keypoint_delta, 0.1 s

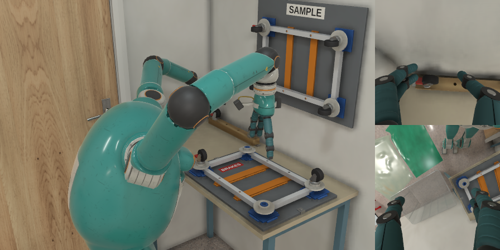R 198 500 1088, 0 100 0, -11 0 99, 126, tips 0 -75 146, 12 74 147, -12 74 147. L 142 740 2161, 62 67 41, 55 -1 -83, 78, tips 0 48 145, 12 -47 147, -12 -47 146. Base. Camera 1691, -1 38 93, 100 3 0

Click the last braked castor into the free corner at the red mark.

R500500500 L493519517503500498498500505t500500500i500500500m500500500 B500500500
